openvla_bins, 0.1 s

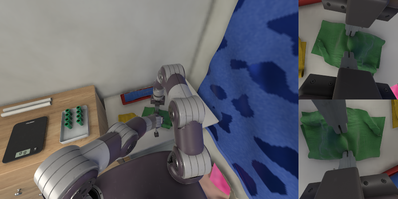R 57 69 925, -1 70 72, -99 -10 7, 2. L 49 128 872, 9 6 99, 99 11 -10, 2. Base. Head -20 52. Camera 829, 0 -61 -79

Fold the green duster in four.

128 128 128 128 128 128 0 128 128 128 128 128 128 0 128 128 128 128 128
